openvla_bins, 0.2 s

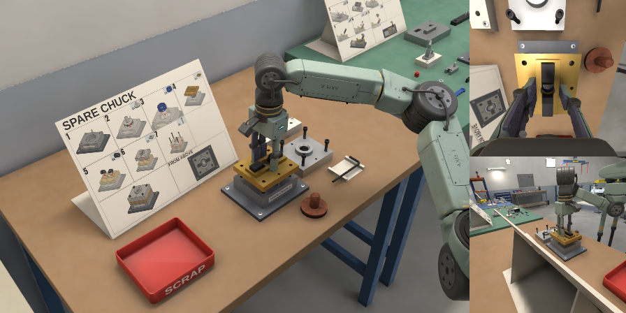R 79 8 1223, 1 78 63, 66 47 -59, 40. Base. Camera 880, -1 -78 -63

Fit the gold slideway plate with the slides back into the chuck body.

128 131 131 128 128 128 0 128 128 128
